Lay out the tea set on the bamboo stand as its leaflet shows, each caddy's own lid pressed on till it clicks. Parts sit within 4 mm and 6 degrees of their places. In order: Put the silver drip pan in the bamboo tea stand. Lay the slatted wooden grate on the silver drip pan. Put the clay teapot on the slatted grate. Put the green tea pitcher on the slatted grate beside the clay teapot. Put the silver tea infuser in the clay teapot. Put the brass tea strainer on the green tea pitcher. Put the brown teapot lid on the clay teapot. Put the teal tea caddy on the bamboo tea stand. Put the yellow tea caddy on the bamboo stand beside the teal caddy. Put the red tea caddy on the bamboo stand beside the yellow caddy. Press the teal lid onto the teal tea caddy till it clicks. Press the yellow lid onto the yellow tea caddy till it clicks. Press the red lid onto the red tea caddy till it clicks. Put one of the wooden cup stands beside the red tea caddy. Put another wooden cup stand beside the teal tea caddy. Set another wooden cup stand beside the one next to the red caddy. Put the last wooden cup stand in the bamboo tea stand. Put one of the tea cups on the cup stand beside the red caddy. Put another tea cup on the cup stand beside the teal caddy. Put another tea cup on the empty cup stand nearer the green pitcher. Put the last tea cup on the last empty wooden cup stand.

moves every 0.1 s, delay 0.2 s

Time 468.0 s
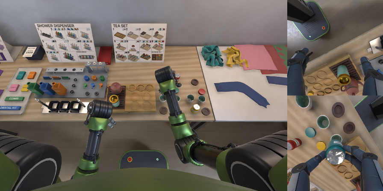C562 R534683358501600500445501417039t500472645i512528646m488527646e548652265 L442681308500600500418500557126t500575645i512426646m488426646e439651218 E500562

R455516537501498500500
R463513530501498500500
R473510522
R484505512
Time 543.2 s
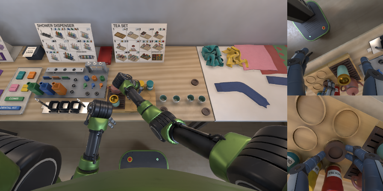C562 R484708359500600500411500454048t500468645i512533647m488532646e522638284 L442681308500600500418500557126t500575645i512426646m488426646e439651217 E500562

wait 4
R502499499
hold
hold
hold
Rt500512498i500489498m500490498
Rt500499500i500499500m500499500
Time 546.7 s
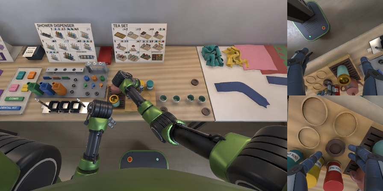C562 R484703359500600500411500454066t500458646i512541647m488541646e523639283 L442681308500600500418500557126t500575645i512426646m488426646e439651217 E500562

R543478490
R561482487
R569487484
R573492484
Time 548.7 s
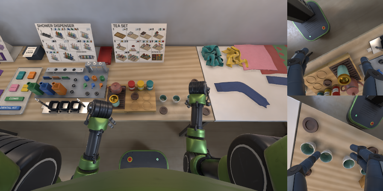C562 R584695339499600500412499453074t500454646i512545647m488545647e555655247 L442681308500600500418500557126t500575645i512426646m488426646e439651218 E500562

R561525486
R544530489
R527529493
R512520497
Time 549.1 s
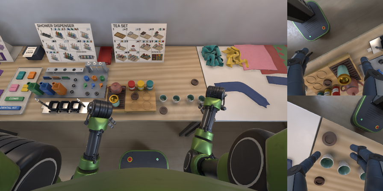C562 R606701335499600500412499453074t500454646i512545647m488545647e556655247 L442681308500600500418500557126t500575645i512426646m488426646e439651218 E500562

R504511499
hold
hold
hold
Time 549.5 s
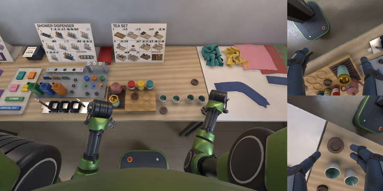C562 R610707334500600500412500453074t500454646i512545647m488545647e557655248 L442681308500600500418500557126t500575645i512426646m488426646e439651218 E500562

hold
R500499499
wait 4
R499499499
hold
hold
R499503499
R499507498
R499515498
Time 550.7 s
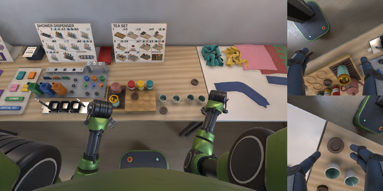C562 R610708334500600500412500453074t500454646i512545647m488545647e557655248 L442681308500600500418500557126t500575645i512426646m488426646e439651218 E500562

R499521497
R499524497
R499522498
R499517498
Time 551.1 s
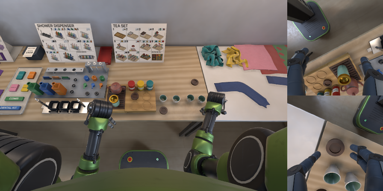C562 R610712333500600500412500453074t500454646i512545647m488545647e557655247 L442681308500600500418500557126t500575645i512426646m488426646e439651218 E500562

R500512499
hold
R500503499
hold
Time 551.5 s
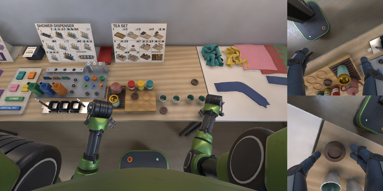C562 R610718333500600500412500453074t500454646i512545647m488545647e557655247 L442681308500600500418500557126t500575645i512426646m488426646e439651218 E500562

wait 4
Rt500504500i500495500m500495500
R500499499500501500500
Rt500504500m500495500
Rt500505500i500495500m500495500
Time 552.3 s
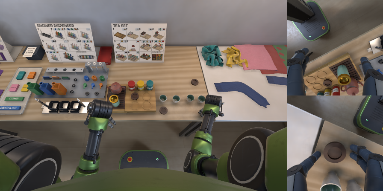C562 R610719333500600500412500453071t500456646i512544647m488543647e557655247 L442681308500600500418500557126t500575645i512426646m488426646e439651218 E500562

Rt500505500i500495500m500495500
Rt500505500i500495500m500495500
Rt500505500i500495500m500495500
Rt500505500i500495500m500495500
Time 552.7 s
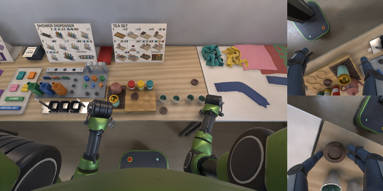C562 R610719333500600500411500453060t500461646i512538647m488538647e557655247 L442681308500600500418500557126t500575645i512426646m488426646e439651218 E500562

Rt500505500i500495500m500495500
R499498499t500501500i500495500m500499500
R499494499t500505499i500497499m500497499
R498487499500499500500t500514496i500490498m500490498
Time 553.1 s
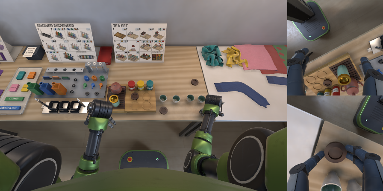C562 R610719333500600500411500453052t500465646i512534647m488534647e557655247 L442681308500600500418500557126t500575645i512426646m488426646e439651218 E500562

R493473500500498500500t500523493i500484496m500483496
R485460502500498500500t500525492i500482495m500481495
R470456507500497500500i500480495m500479495
R455460510500497500500
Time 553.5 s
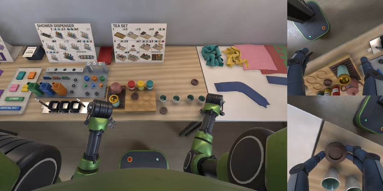C562 R609714333500600500412500452048t500468645i512533646m488534646e557655247 L442681308500600500418500557126t500575645i512426646m488426646e439651218 E500562

R442471513500497500500
R436480515500497500500
R432489516500497501500
R431494516500497501500
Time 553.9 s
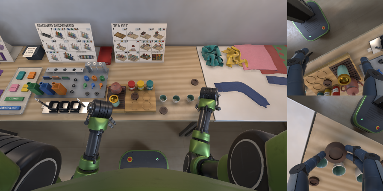C562 R595702337501600500414501450048t500468645i512532646m488533646e556655245 L442681308500600500418500557126t500575645i512426646m488426646e439651218 E500562

R431498517500497501500
R431499517500497501500
R430500516500497501500
R430499516500497501500
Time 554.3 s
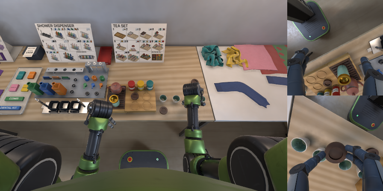C562 R573700342501600500415501447048t500468645i512532646m488533646e555655246 L442681308499600500418500557126t500575645i512426646m488426646e439651218 E500562

R430499516500497501500
R431499516500497501500
R431499516
R431499517500497500500
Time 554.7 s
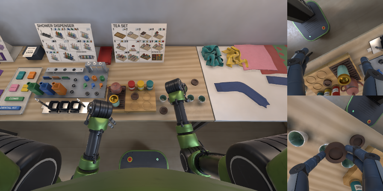C562 R554700347501600500417501444048t500468645i512532646m488533646e553654252 L442681308500600500418500557126t500575645i512426646m488426646e439651218 E500562

R430500517500497500500
R430500516500497501500
R431501516500497501500
R434502515500497501500
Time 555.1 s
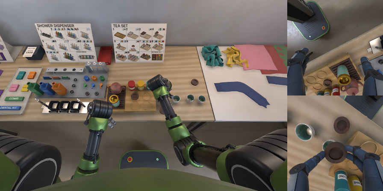C562 R529700353501600500419501442048t500468645i512532646m488533646e548653262 L442681308500600500418500557126t500575645i512426646m488426646e439651217 E500562

R446503512
R460504509
R477503505500499501500
hold
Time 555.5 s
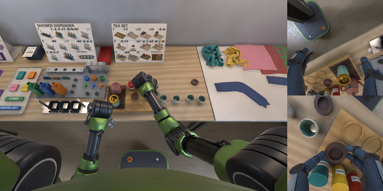C562 R509701358501600500421501439048t500468644i512532646m488533646e539649272 L442681308500600500418500557126t500575645i512426646m488426646e439651217 E500562

hold
hold
hold
hold
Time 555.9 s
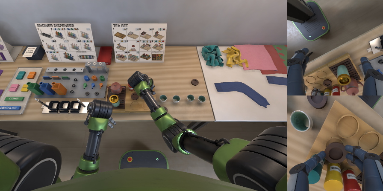C562 R504702359500600500421500439048t500468644i512532646m488533646e536647274 L442681308500600500418500557126t500575645i512426646m488426646e439651217 E500562

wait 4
R501500499
hold
hold
R502502499
R502505499
R503511499
R503515498
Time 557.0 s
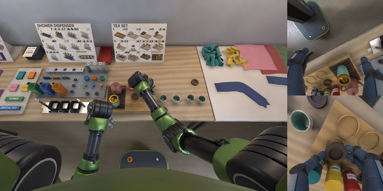C562 R505702359500600500421500439048t500468644i512532646m488533646e536647274 L442681308500600500418500557126t500575645i512426646m488426646e439651217 E500562

R503516498
R502514499
R501510499t500522494
R501507499
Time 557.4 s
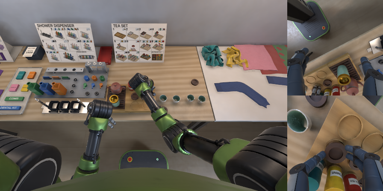C562 R505706359500600500421500439048t500468644i512532646m488533646e536647274 L442681308500600500418500557126t500575645i512426646m488426646e439651217 E500562

hold
hold
hold
hold
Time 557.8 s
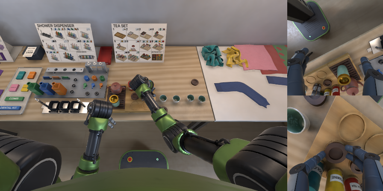C562 R505709359500600500421500439048t500468645i512532646m488533646e536647274 L442681308500600500418500557126t500575645i512426646m488426646e439651217 E500562

R500500500
hold
hold
R501500499
R501499499500500500500
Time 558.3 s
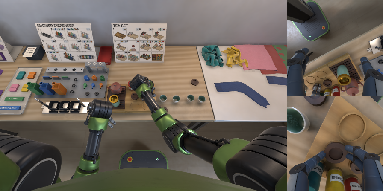C562 R505709359500600500421499439048t500468645i512532646m488533646e536647275 L442681308500600500418500557126t500575645i512426646m488426646e439651218 E500562

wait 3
Rt500516497i500486497m500485497
Rt500505499i500496499m500495499
Rt500499500i500501500m500501500
R500500499t500498500i500502500m500503500
Rt500497500i500503500m500503500
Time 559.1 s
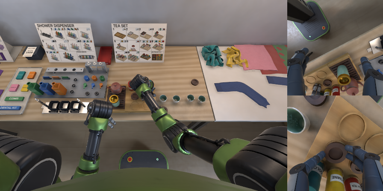C562 R506709359500600499421499439049t500467645i512533646m488534646e536647274 L442681308500600500418500557126t500575645i512426646m488426646e439651217 E500562

Rt500496500i500504500m500504500
Rt500493500i500507500m500506500
Rm500504500
hold
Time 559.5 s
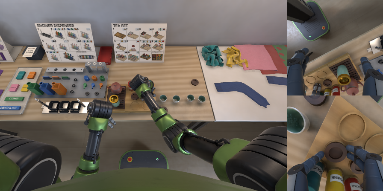C562 R505709359500600499421499439057t500463645i512536646m488538646e536647274 L442681308500600500418500557126t500575645i512426646m488426646e439651217 E500562

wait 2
R501496499
R501493499
R501489499
R501487499
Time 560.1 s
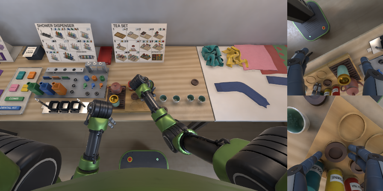C562 R505709359500600499421499439066t500458645i512541646m488540646e536647274 L442681308500600500418500557126t500575645i512426646m488426646e439651217 E500562

R500487499
R500489499
hold
R501496499501500499500
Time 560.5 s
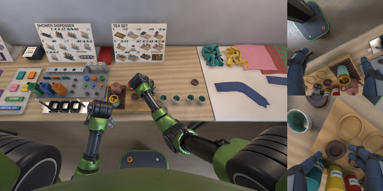C562 R506705359500600500421499439066t500458645i512541646m488540646e537647274 L442681308500600500418500557126t500575645i512426646m488426646e439651217 E500562

hold
hold
R500500499500500500500
hold
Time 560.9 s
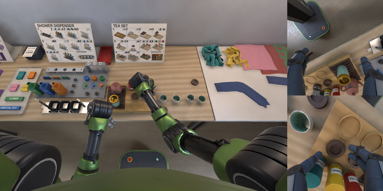C562 R506704359500600500421500439066t500458645i512541646m488540646e537648274 L442681308500600500418500557126t500575645i512426646m488426646e439651217 E500562

hold
hold
R504495497t500495500i500504500m500505500
R509491492500499500500
R523491481500496500500i500504500
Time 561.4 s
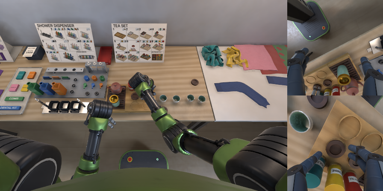C562 R505704359500600500421500439066t500458645i512541646m488540646e536647274 L442681308500600500418500557126t500575645i512426646m488426646e439651217 E500562

R538494468500494500500
R550497459500493500500
R555499455500492500500
R556504454500492500500
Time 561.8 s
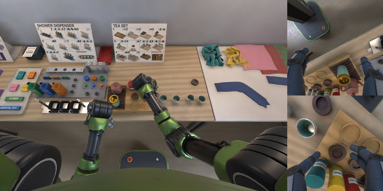C562 R511701354500600500423500436074t500454645i512545646m488545646e541650268 L442681308500600500418500557126t500575645i512426646m488426646e440651217 E500562

R553509456500491500500
R541515465500492500500
R527518477500494500500
R514514488
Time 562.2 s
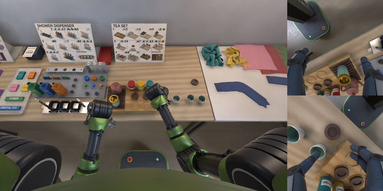C562 R528702341500600500429500430075t500453645i512545646m488545646e552654250 L442681308500600500418500557126t500575645i512426646m488426646e439651218 E500562

hold
hold
hold
hold
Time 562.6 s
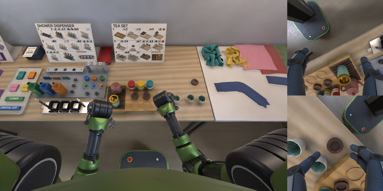C562 R535707335500600500433500426075t500453645i512545646m488545646e556655242 L442681308500600500418500557126t500575645i512426646m488426646e439651218 E500562

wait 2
R500503499
R500508499
R500516499
R500521499
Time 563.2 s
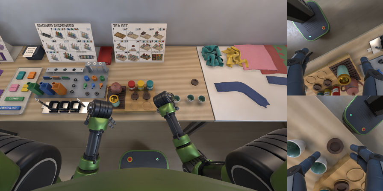C562 R535707335500600500433500426075t500453645i512545646m488545646e556655242 L442681308500600500418500557126t500575645i512426646m488426646e439651218 E500562

R500524499
R500523499
R500518499
R500513499
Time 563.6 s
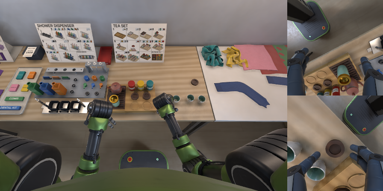C562 R535713335500600500433500426075t500453645i512545646m488545646e556655242 L442681308500600500418500557126t500575645i512426646m488426646e439651218 E500562

hold
hold
hold
hold
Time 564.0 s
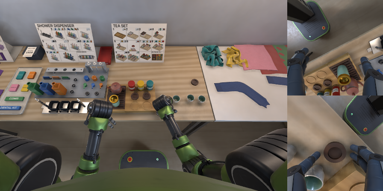C562 R535719335500600500433500426075t500453645i512545646m488545646e556655242 L442681308500600500418500557126t500575645i512426646m488426646e439651218 E500562

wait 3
Rt500506500i500495500m500495500
hold
Ri500495500m500495500
Rt500505500i500495500m500495500
Rt500505500i500495500m500495500
Rt500505500i500495500m500495500
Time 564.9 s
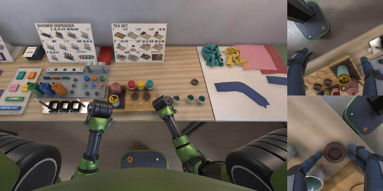C562 R535719335500600500433500426065t500459645i512541646m488541646e556655242 L442681308500600500418500557126t500575645i512426646m488426646e439651218 E500562

Rt500505500i500495500m500495500
Rt500505500i500495500m500495500
Rt500504500i500495500m500495500
R500499500t500500501i500500501m500500501 L500500498
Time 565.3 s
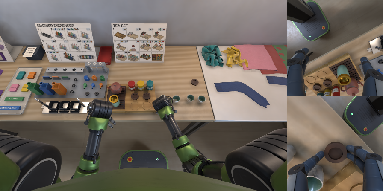C562 R535719335500600500433500426053t500465645i512535646m488535646e556655242 L442681308500600500418500557126t500575645i512426646m488426646e439651218 E500562

R500495500t500509498i500494499m500494499 L500505493
R499488499t500518495i500487497m500487497 L501512485
R495472500t500525492i500481495m500481495 L501522472
R487458500 L501530462
R470454502i500480495m500480495 L501530462500501499500
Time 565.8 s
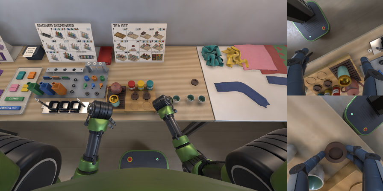C562 R535718335500600500433500426050t500467645i512534647m488534647e556655242 L442682307500600500418500557126t500575645i512426646m488426646e439650216 E500562

R454459504 L501525468
R441471506 L501515481
R434482507
R430491508
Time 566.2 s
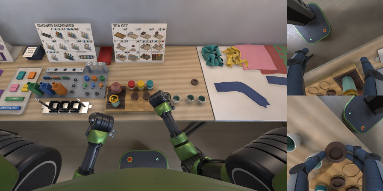C562 R528705336500600500433500426048t500468644i512534646m488533646e554655246 L442692296500600500418500557126t500575645i512426646m488426646e433645204 E500562

R429496508500499500500 L500500499
R429499507
R432501506
R444503505
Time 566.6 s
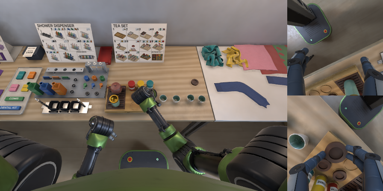C562 R506700338500600500433501426048t500468644i512534646m488533646e546653256 L442694294500600500418500557126t500575645i512426646m488426646e432644201 E500562

R459504504
R476503502
hold
hold
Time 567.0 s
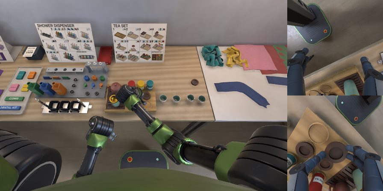C562 R487701340501600500434501425048t500468644i512534646m488533646e535650265 L443694294500600500418500557126t500575645i512426646m488426646e433644201 E500562

hold
hold
hold
hold
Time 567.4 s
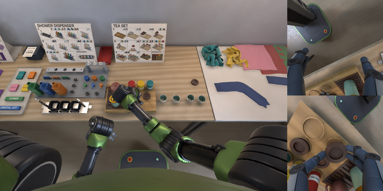C562 R484702340500600500433500425048t500468644i512534646m488533646e533649266 L442694294500600500418500557126t500575645i512426646m488426646e432644201 E500562

R501502499 L501500499
R501506500
R502512500
R502516500
R502516500
R501514499
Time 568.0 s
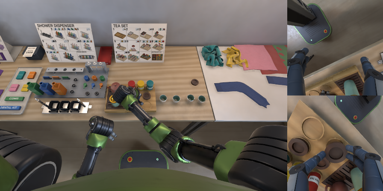C562 R484703341500600500434500425048t500468644i512534646m488533646e533649266 L442694294500600500418500557126t500575645i512426646m488426646e432644201 E500562

R501510499
R501506499
R501503499
hold
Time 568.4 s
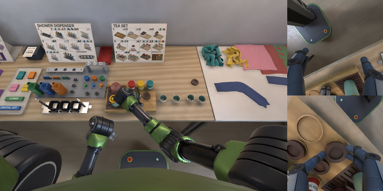C562 R484708341500600500434500425048t500468644i512534646m488533646e533649266 L443694293500600500418501557126t500575645i512426646m488426646e432644201 E500562

hold
Rt500517496i500484497m500485497
Rt500506499i500495499m500495499
Rt500499500i500501500m500501500
Rt500498500i500502500m500502500
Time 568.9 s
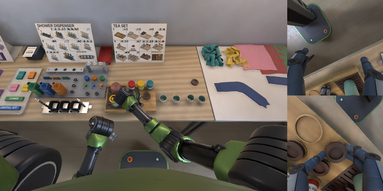C562 R484709341500600500433500425048t500468644i512534646m488533646e533649266 L442694294500600500418500557126t500575645i512426646m488426646e432644201 E500562

Rt500497500i500503500m500503500
Rt500497500i500504500m500504500
Rt500493500i500506500m500507500
Ri500504500
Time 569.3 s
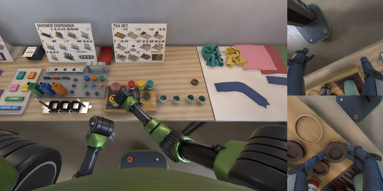C562 R484709341500600500433500425054t500465645i512536646m488536646e533649266 L442694293500600500418501557126t500575645i512426646m488426646e432644201 E500562

Rt500495501m500503500
Rt500498501
hold
R501496499
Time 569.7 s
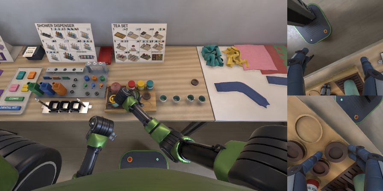C562 R484709341500600500433500425065t500459645i512540646m488542646e533649266 L443694293500600500418501557126t500575645i512426646m488426646e432644201 E500562

R501492499
R501488499
R501486499
R500486499
R500488499
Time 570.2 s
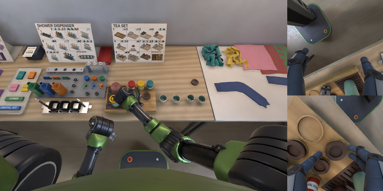C562 R484708341500600500434500425066t500458646i512540646m488542646e533649266 L443694293500600500418501557126t500575645i512426646m488426646e432644201 E500562

hold
hold
hold
hold
